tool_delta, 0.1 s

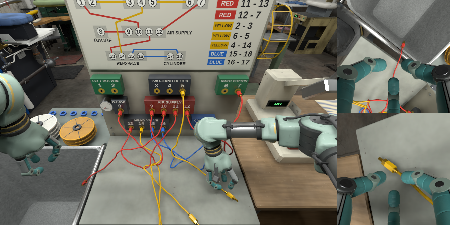R 208 600 296, 34 88 -32, -65 47 60, 27, tips 0 -21 147, 18 11 147, -18 11 146. L -357 407 263, -13 99 5, -93 -14 34, 26, tips 0 21 146, 18 -10 146, -18 -11 146. Base. Head 0 40. Camera 1535, 0 65 76, 100 0 0

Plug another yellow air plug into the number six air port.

R501488513497496492496t500503499i497499499m502499499 L500500500t500500500i500500500m500500500 B500500500
